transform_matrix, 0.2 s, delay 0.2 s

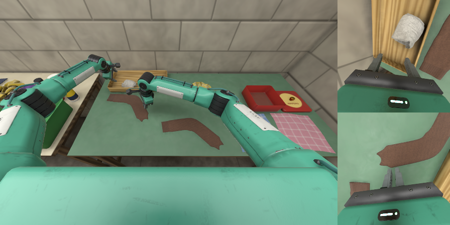R 590 156 88, 3 20 -98, 88 46 12, 10. L 852 411 123, 54 -2 -84, -84 3 -54, 65. Base. Head 0 54. Camera 130 3 661, 58 0 -82, 0 -100 0
right matrix: -0.476 0.879 0.030 0.590 0.864 0.461 0.201 0.156 0.163 0.122 -0.979 0.088; gripper: 0.010
left matrix: -0.039 -0.843 0.537 0.852 -0.999 0.031 -0.024 0.411 0.003 -0.537 -0.844 0.123; gripper: 0.065
base: 0.000 0.000 0.000
head: 0.002 0.948

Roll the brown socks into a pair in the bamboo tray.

right matrix: -0.467 0.884 0.008 0.574 0.884 0.466 0.027 0.178 0.020 0.020 -1.000 0.097
left matrix: -0.038 -0.842 0.538 0.853 -0.999 0.031 -0.022 0.411 0.002 -0.538 -0.843 0.124
